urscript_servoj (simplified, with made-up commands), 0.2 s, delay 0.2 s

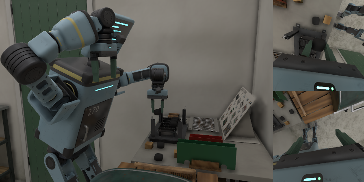R joints 158 54 -88 110 -48 115 -114, 325 -266 441, 0 0 -100, 0 -100 0, 110. L joints 125 50 -93 128 101 -90 -5, 374 193 195, 0 -1 -100, -99 -13 0, 41. Torso joints 453. Base. Camera 772 -968 532, -41 90 -18, 91 41 -2
right: servoj([2.7516, 0.9481, -1.5413, 1.9269, -0.8306, 2.0077, -1.9823])
right: rq_move(0)
left: servoj([2.1737, 0.8738, -1.6265, 2.2271, 1.7712, -1.5731, -0.0929])
left: rq_move(161)
set_torso([0.453])
set_base([0.000, 0.000, 0.0000])

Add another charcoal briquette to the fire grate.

right: servoj([2.7533, 0.9485, -1.5406, 1.9250, -0.8307, 2.0102, -1.9836])
left: servoj([2.0861, 1.0739, -1.7082, 2.2296, 1.6185, -1.5223, -0.2835])
left: rq_move(166)
set_base([0.000, 0.000, -0.0001])
